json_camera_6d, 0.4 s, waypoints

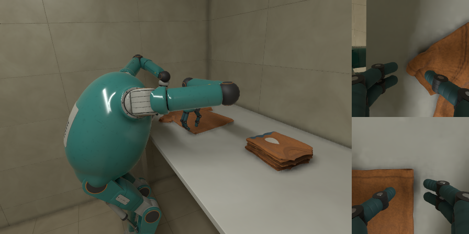R 88 49 1148, 8 93 35, -85 25 -46, 43, tips 0 -32 146, 12 28 146, -12 28 147. L -102 -27 1342, -14 96 24, 85 -1 53, 41, tips 0 31 145, 12 -27 146, -12 -27 146. Base. Camera 490, -5 -94 -34
{"right": {"position": [0.088, 0.049, 1.148], "rotation": [0.520, 0.264, -0.813, -0.850, 0.251, -0.462], "gripper": 0.043, "thumb": [0.000, -0.032, 0.146], "index": [0.012, 0.028, 0.146], "middle": [-0.012, 0.028, 0.147]}, "left": {"position": [-0.102, -0.027, 1.342], "rotation": [-0.517, -0.274, 0.811, 0.845, -0.013, 0.534], "gripper": 0.041, "thumb": [0.000, 0.031, 0.145], "index": [0.012, -0.027, 0.146], "middle": [-0.012, -0.027, 0.146]}, "base": [0.000, 0.000, 0.000]}

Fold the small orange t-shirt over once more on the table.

{"right": {"position": [0.088, 0.055, 1.150], "rotation": [0.519, 0.264, -0.813, -0.851, 0.251, -0.462], "gripper": 0.042, "thumb": [0.000, -0.031, 0.146], "index": [0.012, 0.029, 0.146], "middle": [-0.012, 0.029, 0.147]}, "left": {"position": [-0.101, -0.020, 1.344], "rotation": [-0.514, -0.271, 0.814, 0.848, -0.015, 0.531], "gripper": 0.048, "thumb": [0.000, 0.033, 0.146], "index": [0.012, -0.031, 0.147], "middle": [-0.012, -0.031, 0.147]}, "base": [0.000, 0.000, 0.000]}
